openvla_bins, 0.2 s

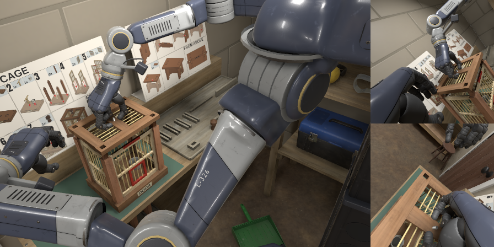R -204 1 852, 14 70 70, -64 60 -48, 13, tips 18 25 109, 19 63 109, 6 44 66, -10 40 58, -21 38 54. L -290 70 663, 9 30 95, -4 95 -30, 34, tips 15 -22 124, 21 -71 126, 4 -71 126, -13 -72 122, -28 -74 109. Base. Camera 751, -5 -79 -61

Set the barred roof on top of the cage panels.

127 130 130 128 128 128 0 128 128 128 128 128 128 128 128 128 128 128 128 128 128 128 128 128 128 128 128 128 93 128 128 128 128 128 128 128 128 128 128 128 128 128 128 128 128 128 128
